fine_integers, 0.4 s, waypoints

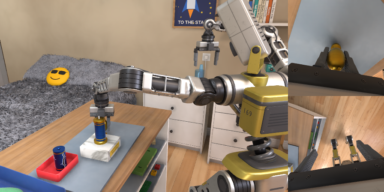R 402 29 326, 0 0 -100, 0 -100 0, 110. L 271 616 54, 0 0 -100, -16 -99 0, 40. Base. Camera -721 622 568, 92 -20 -34, -21 -98 0
40236,2927,32581,-31414,3,-1,11000,27118,61569,5405,-31278,2577,20,4008,0,0,0

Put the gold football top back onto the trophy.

40216,2834,32569,-31414,2,-1,11000,27115,61571,6659,-31315,2676,-10,48,-40,-1,5
